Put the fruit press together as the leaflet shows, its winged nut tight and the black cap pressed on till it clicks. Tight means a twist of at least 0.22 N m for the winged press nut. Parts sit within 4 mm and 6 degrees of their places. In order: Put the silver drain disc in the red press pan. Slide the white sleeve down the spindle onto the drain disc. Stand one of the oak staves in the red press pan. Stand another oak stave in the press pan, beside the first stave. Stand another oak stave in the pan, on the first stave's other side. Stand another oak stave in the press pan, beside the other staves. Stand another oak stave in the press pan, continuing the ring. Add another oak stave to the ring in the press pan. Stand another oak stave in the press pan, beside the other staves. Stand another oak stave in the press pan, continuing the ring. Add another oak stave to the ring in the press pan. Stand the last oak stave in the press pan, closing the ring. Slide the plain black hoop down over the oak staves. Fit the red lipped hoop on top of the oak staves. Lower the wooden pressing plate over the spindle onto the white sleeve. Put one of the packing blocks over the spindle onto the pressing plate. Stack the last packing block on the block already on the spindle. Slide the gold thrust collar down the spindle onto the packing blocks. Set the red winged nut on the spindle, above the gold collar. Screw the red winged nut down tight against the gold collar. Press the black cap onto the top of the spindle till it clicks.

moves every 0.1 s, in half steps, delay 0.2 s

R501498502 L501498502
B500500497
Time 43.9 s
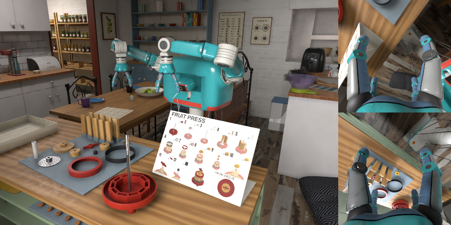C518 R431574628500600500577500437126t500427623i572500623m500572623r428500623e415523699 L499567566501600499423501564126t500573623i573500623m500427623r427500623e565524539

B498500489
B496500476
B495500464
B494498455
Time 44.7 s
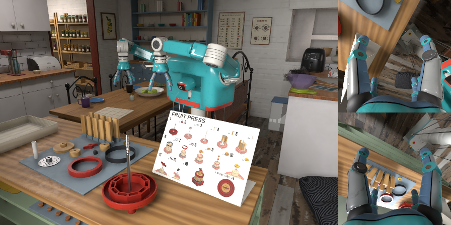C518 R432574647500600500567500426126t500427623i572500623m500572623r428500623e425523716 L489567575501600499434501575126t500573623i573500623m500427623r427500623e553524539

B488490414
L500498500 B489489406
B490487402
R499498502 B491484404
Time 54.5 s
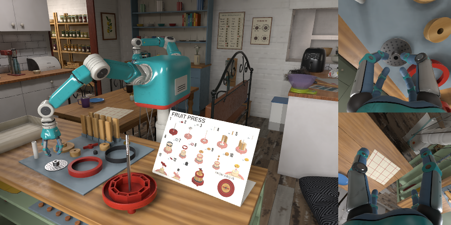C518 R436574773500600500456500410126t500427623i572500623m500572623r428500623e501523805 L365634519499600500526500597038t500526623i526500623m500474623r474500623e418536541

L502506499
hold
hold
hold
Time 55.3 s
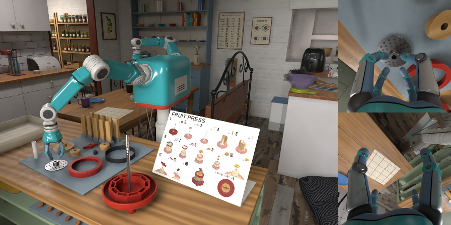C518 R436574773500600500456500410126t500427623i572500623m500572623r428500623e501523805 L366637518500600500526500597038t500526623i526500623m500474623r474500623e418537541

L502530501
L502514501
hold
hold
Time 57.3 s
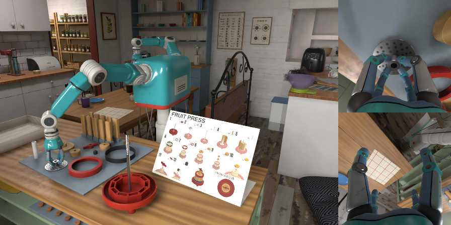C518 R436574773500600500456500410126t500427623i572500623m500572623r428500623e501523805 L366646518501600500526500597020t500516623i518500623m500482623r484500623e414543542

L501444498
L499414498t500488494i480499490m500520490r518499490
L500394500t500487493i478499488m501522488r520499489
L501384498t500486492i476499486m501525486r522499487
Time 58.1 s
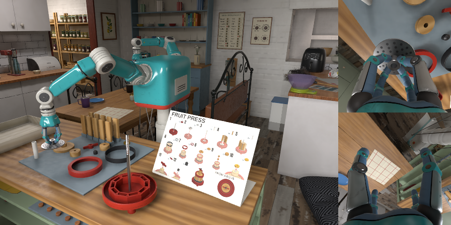C518 R436574773500600500456500410126t500427623i572500623m500572623r428500623e501523805 L366618518501600500526500597020t500516622i518500623m500482623r484500623e425529540

L502388499
L500388500
L500392500
L500406500
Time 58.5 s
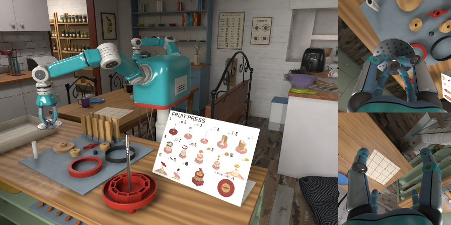C518 R436574773500600500456500410126t500427623i572500623m500572623r428500623e501523805 L366591518501600500526500597020t500516622i518500623m500482623r484500623e433524540

L502428501
L502460501
L501484498
L500496500
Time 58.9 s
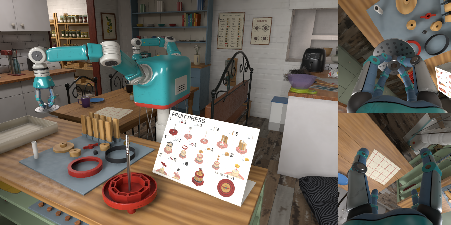C518 R436574773500600500456500410126t500427623i572500623m500572623r428500623e501523805 L366574518501600500526500597020t500516622i518500623m500482623r484500623e435522541

hold
B499500501
B492500507
B480500518
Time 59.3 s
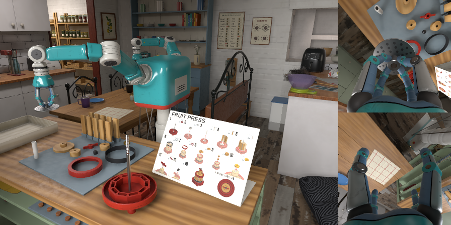C518 R436574773500600500456500410126t500427623i572500623m500572623r428500623e501523805 L366573518501600500526500597020t500516622i518500623m500482623r484500623e435522541

B467499531
L515494492 B454500542
R507494496 B446500549
Li476499487m501524487r522499487 B442501558
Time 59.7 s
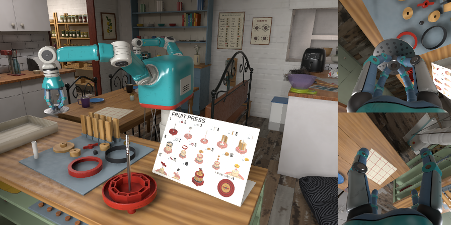C518 R439574765500600500462500407126t500427623i572500623m500572623r428500623e502523802 L385573507501600500520500598020t500516622i518500623m500482623r484500623e449521535

R496500499 L500496500500498500500i476499487m501524487r522499487 B442500564
L502496501i476499487m501524487r522499487 B446501564
Li476499486m501524486r522499486 B452501561
Li476499486m501524486r522499486 B462502554
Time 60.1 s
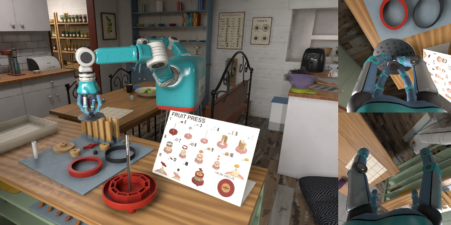C518 R451573749500600500474500404126t500427623i572500623m500572623r428500623e509523794 L430573486501600500507500600020t500516622i518500623m500482623r484500623e487521522

Li476499486m501524486r522499487 B477502544
R493500502 L491498502i476499486m501524486r522499487
L491496502i476499486m501524486r522499487
R498500506 L490494506500502500500i476499486m501524486r522499487
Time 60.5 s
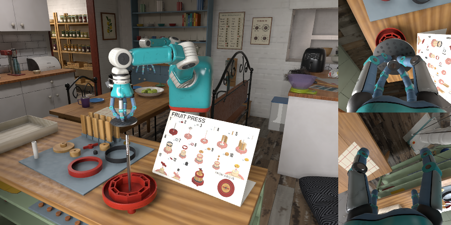C518 R456573739500600500482500402126t500427623i572500623m500572623r428500623e509523787 L458573475500600501498499600020t500516622i518500623m500482623r484500623e517521515

Li476498486m502524486r522498487
Li476498486m502524486r522498487
Li476498486m502524486r522498487
Li476498486m502524486r522498487
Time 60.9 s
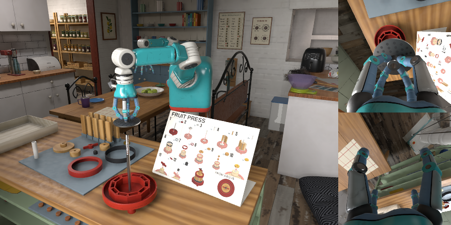C518 R453574737500600500485500401126t500427623i572500623m500572623r428500623e506523786 L462573473500600501496499600020t500516622i518500623m500482623r484500623e521522514

L499496502i476498486m502524486r522498487
Li476498486m502524486r522498487
Li476498486m502524486r522498487
L505496497500496500500i476498486m502524486r522498487
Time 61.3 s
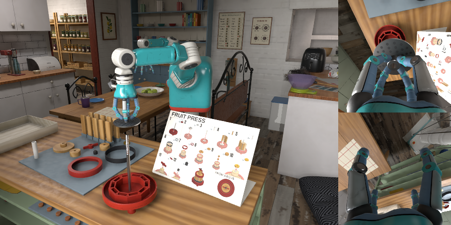C518 R453574737500600500485500401126t500427623i572500623m500572623r428500623e506523786 L462573473500600501496499600020t500516622i518500623m500482623r484500623e521522514

L515498490500482500500i476498486m502524486r522498487
L526498480500470500500i476498486m502524486r522498487
L534498474500464500500i476498486m502524486r522498487
L537500473499462502500i476498486m502524486r522498487
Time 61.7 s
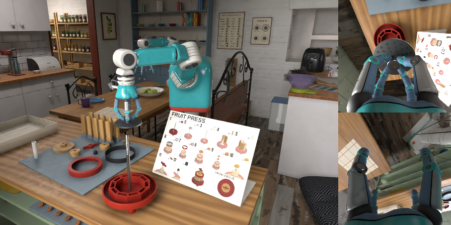C518 R453574737500600500485500401126t500427623i572500623m500572623r428500623e506523786 L464573471500600501488499599020t500516622i518500623m500482623r484500623e521521515

L534500474499460502500i476498486m502524486r522498487
L534500476500460500500i476498486m502524486r522498487
L536500477498462499500i476498486m502524486r522498487
L534500476498462499500i476498486m502524486r522498487
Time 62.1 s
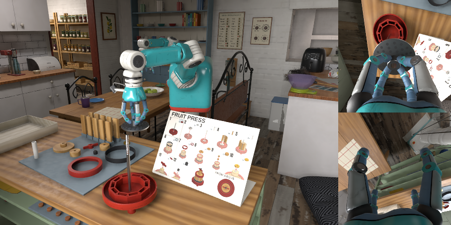C518 R453574737500600500485500401126t500427623i572500623m500572623r428500623e506523786 L470574466499600501463499593020t500516622i518500623m500482623r484500623e523520515

L532500476500464500500i476498486m502524486r522498487
L526498480500472500500i476498486m502524486r522498487
L515498490500484500500i476498486m502524486r522498487
Li476498486m502524486r522498487
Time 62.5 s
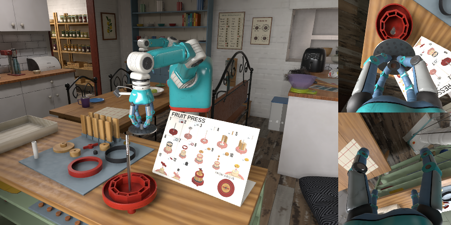C518 R453574737500600500485500401126t500427623i572500623m500572623r428500623e506523786 L478575460500600500436500577020t500516622i518500623m500482623r484500623e525519516

Li476498486m502524486r522498487
Li476498486m502524486r522498487
Li476498486m502524486r521498487
Li476498486m502524486r521498487
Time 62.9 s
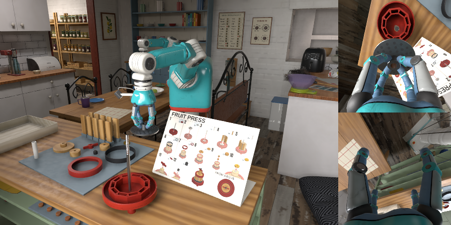C518 R453574737500600500485500401126t500427623i572500623m500572623r428500623e506523786 L479576460500600500433500574020t500516622i518500623m500482623r484500623e525519516

Li476498486m503524486r521498487
Li476498486m503524486r522498487
L493496502t500488493i479498488m502521488r519498489
L469500506498500499500t500490494i481498490m502519490r516498491
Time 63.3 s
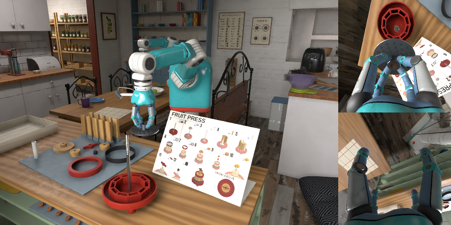C518 R453574737500600500485500401126t500427623i572500623m500572623r428500623e506523786 L479576460500600500433500574020t500516622i518500623m500482623r484500623e525519516

L447504510t500491495i483498491m502517491r514498492
L434506512496500499500t500492496i484498492m502516492r513498493
L437506509i485498492m502515493r513498494
L456510508498500501500t500492497i485498493m502515494r512498495
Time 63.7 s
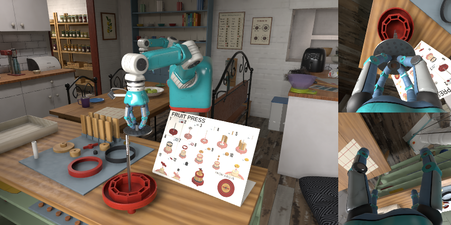C518 R453574737500600500485500401126t500427623i572500623m500572623r428500623e506523786 L473576461500600499433501574020t500516622i518500623m500482623r484500623e521521515

L476514506t500493497i486498493m502514494r512498495
L491514502i486498494m502514494r512498495
L498518499i486498493m502514493r511498494
L500524500i486498494m502514494r511498495
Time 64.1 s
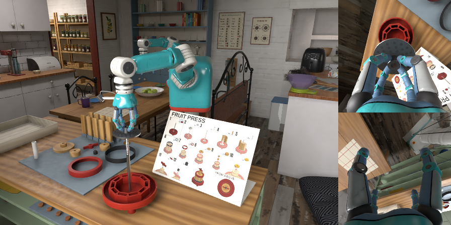C518 R453574737500600500485500401126t500427623i572500623m500572623r428500623e506523786 L462580462500600498433502574021t500516623i518500623m500482624r483500623e515524513

L502528501496500501500i486498494m502514494r511498495
L501530502485500502500i486498494m502514494r511498495
L501528504473500501500i486498494m502514494r511498495
L501526504466500503500i486498493m502514494r511498495
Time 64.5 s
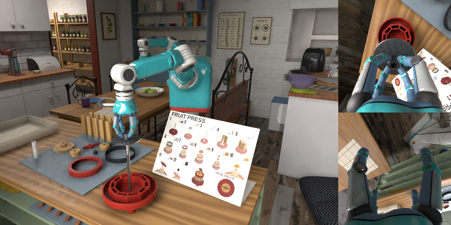C518 R453574737500600500485500401126t500427623i572500623m500572623r428500623e506523786 L462586462500600495433504574021t500516623i518500624m500482624r483500623e515524513

L499526504463500504500i486498493m502514494r511498495e526480510
L499528504462500504500t500494497i486498493m502514493r511498495
L499530504462500504500i486498493m502514493r510498495
L499530504462502502500i486498493m502514493r510498496
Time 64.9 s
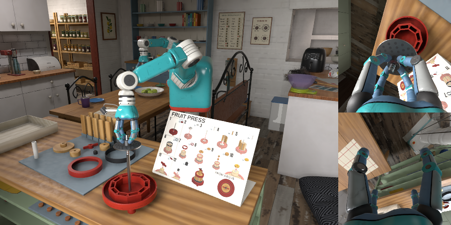C518 R453574737500600500485500401126t500427623i572500623m500572623r428500623e506523786 L463593463499595470433522571021t500516622i518500624m500481624r483500623e520520515

L499530504464502502500i486498493m502515493r510498496
L499532504463500504500i486497493m502515493r510497497
L499536504465500505500i485497492m502515492r510497496
L499552504479500502500t500495498i485497492m502516492r511497496
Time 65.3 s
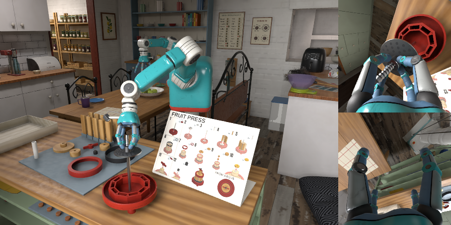C518 R453574737500600500485500401126t500427623i572500623m500572623r428500623e506523787 L463600463498584446433539563022t500516622i519500624m500480625r483500622e521517517

L498580499t500495498i485500493r513500495
L497610497
L493506488500500500500
hold
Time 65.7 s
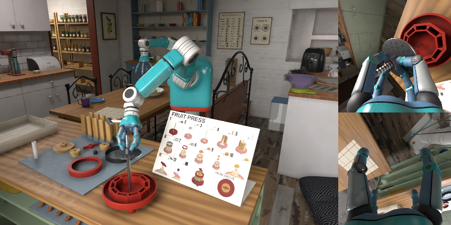C518 R454574738500600499485499401126t500427623i572500623m500572623r428500623e506523787 L463601464497575434432547556022t500514620i522500625m500479625r485500620e518518516

hold
hold
hold
L496508491
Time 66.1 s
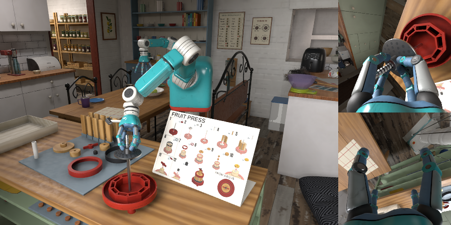C518 R454574737500600500485500401126t500427623i572500623m500572623r428500623e506523787 L463601463497575434432547557022t500515621i521500625m500479625r484500621e518517517

hold
L498506493
L500504494
L500502494
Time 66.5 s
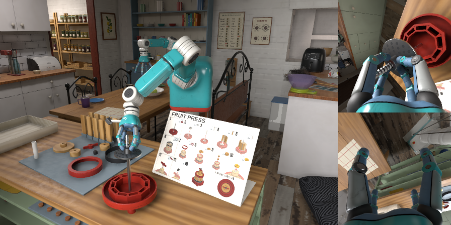C518 R454574737500600500485500401126t500427623i572500623m500572623r428500623e506523787 L463601463497575434432547557022t500515621i521500625m500479625r484500621e519517517

L502502494
L501500496
L503498497
L504498495501498498500i485500493m500516493r510500497
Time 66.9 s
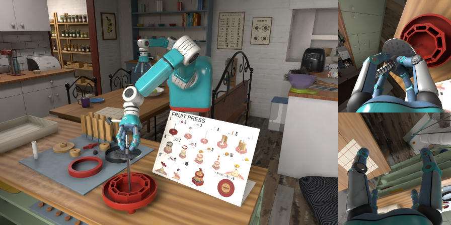C518 R453574737500600500485500401126t500427623i572500623m500572623r428500623e506523787 L463601463496575434432546557023t500515621i521500625m500479625r484500621e519516517

L502498494507498496500t500496499m500515493r509500497
L502500494509500496500i487500494m500514494r508500497
L502504494507500498500t500497499m500513494r508500497
L501510496505500497500i488500495m500512495
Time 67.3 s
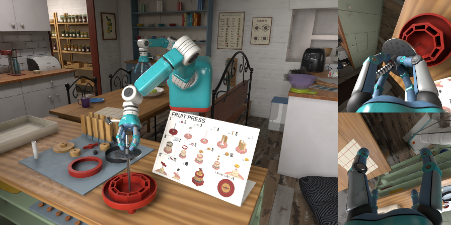C518 R453574737500600500485500401126t500427623i572500623m500572623r428500623e506523787 L463601463498578438433545559023t500515621i521500625m500479625r484500622e519516517

L503520497r507500497
L503522497i489500495
L503506497m500511495
hold
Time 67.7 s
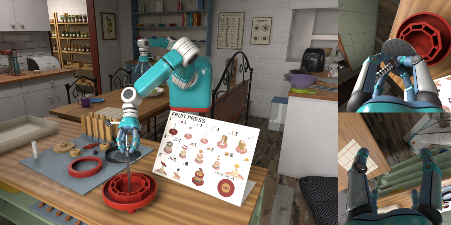C518 R453574737500600500485500401126t500427623i572500623m500572623r428500623e506523787 L463603463498580441433543561023t500516622i521500625m500479625r484500622e518517517

Lr507500498
Li489501496m500510496
L503502497
L503516497
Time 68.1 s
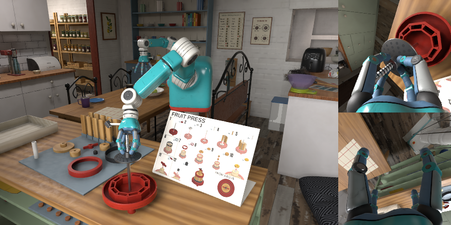C518 R453574737500600500485500401126t500427623i572500623m500572623r428500623e506523786 L463605463499580441433543561023t500516622i521500625m500479625r484500622e518518516

L503528497
L501530496
L501530496i489501496r507501497
L503530497i490501496r508501497
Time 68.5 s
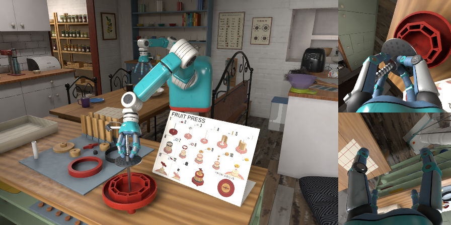C518 R453574737500600500485500401126t500427623i572500623m500572623r428500623e506523787 L463608463499580441433544561023t500516622i521500625m500479625r484500623e516519516

L503532497i490501496r508501497
L503532497i490501496r507501497
L503532497i490501496m500509496r507501497
L503530497i490502496r507501497
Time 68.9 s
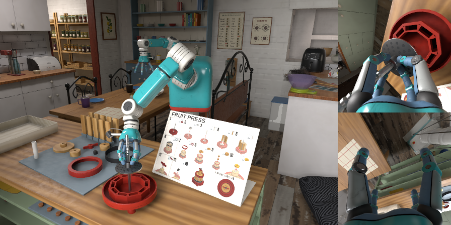C518 R453574737500600500485500401126t500427623i572500623m500572623r428500623e506523787 L463615463499580441433544561023t500516622i521500625m500479625r484500623e513523514

L503530497i490502496r507501497
L503530497i490502496r507501497
L503530497i490502496r507501497
L503532497i490502496r507501497
